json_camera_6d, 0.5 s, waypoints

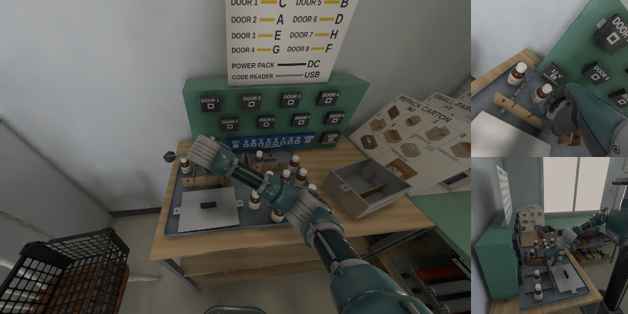R -105 46 623, 1 68 73, -10 -73 68, 15, tips 15 32 124, 24 61 126, 6 62 125, -10 40 66, -21 39 60. Base. Camera 580, 0 -73 -69
{"arm": {"position": [-0.105, 0.046, 0.623], "rotation": [-0.995, 0.078, -0.065, -0.101, -0.729, 0.677], "gripper": 0.015, "thumb": [0.015, 0.032, 0.124], "index": [0.024, 0.061, 0.126], "middle": [0.006, 0.062, 0.125], "ring": [-0.010, 0.040, 0.066], "little": [-0.021, 0.039, 0.060]}, "base": [0.000, 0.000, 0.000]}

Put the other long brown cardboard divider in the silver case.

{"arm": {"position": [-0.103, 0.067, 0.647], "rotation": [-0.994, 0.083, -0.070, -0.108, -0.726, 0.679], "gripper": 0.013, "thumb": [0.015, 0.033, 0.124], "index": [0.024, 0.059, 0.126], "middle": [0.006, 0.061, 0.125], "ring": [-0.010, 0.040, 0.066], "little": [-0.021, 0.039, 0.060]}, "base": [0.000, 0.000, 0.000]}
